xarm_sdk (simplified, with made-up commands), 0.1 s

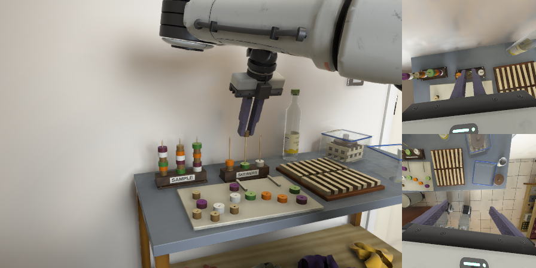R 422 -127 299, 0 0 -100, 0 -100 0, 128. L 606 247 140, 35 7 -94, 18 -98 0, 17. Base. Camera -153 477 343, 96 -13 -26, -14 -99 -1
right.set_servo_cartesian([421.8, -127.1, 298.9, -180.0, 0.0, 0.0])
right.set_gripper_position(850)
left.set_servo_cartesian([605.7, 247.1, 139.7, -179.8, -20.7, 10.5])
left.set_gripper_position(115)
base.move(0.0, 0.0, 0.0)

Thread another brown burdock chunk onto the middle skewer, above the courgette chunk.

right.set_servo_cartesian([422.0, -127.1, 298.5, -180.0, 0.0, 0.0])
left.set_servo_cartesian([603.8, 247.3, 109.7, -179.7, -20.4, 10.5])
left.set_gripper_position(92)
